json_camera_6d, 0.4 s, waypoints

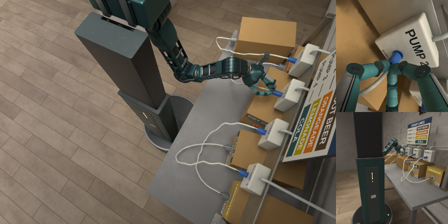R 451 -97 806, 81 54 21, -28 68 -67, 1, tips 0 -13 150, 2 1 146, -10 6 150. Base. Camera 1028, -11 -33 -94
{"arm": {"position": [0.451, -0.097, 0.806], "rotation": [0.510, -0.490, -0.707, -0.278, 0.684, -0.675], "gripper": 0.001, "thumb": [0.000, -0.013, 0.150], "index": [0.002, 0.001, 0.146], "middle": [-0.010, 0.006, 0.150]}, "base": [0.000, 0.000, 0.000]}

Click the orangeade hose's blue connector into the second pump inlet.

{"arm": {"position": [0.462, -0.092, 0.804], "rotation": [0.511, -0.489, -0.707, -0.278, 0.684, -0.674], "gripper": 0.000, "thumb": [0.000, -0.001, 0.144], "index": [-0.005, -0.003, 0.141], "middle": [0.006, -0.003, 0.140]}, "base": [0.000, 0.000, 0.000]}
